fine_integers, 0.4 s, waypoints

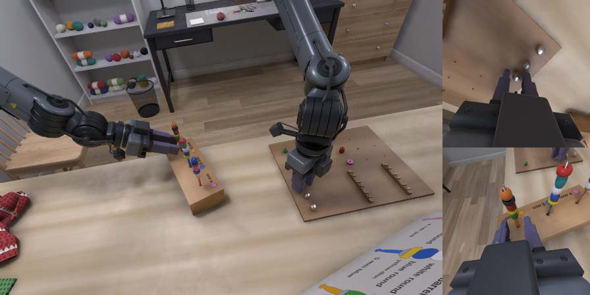R 156 -19 80, 6 85 -52, 100 -7 0, 30. L 365 264 26, 0 -1 -100, 32 -95 1, 26. Base. Camera 648 17 512, -70 14 -70, 29 95 -10
15617,-1854,7997,-16669,-15506,-9380,3048,36541,26438,2594,30948,5082,-27,2558,0,0,0

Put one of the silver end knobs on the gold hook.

15661,-692,7269,-16689,-15516,-9364,3048,36557,26459,2306,30984,5091,96,2558,-4,-3,-1
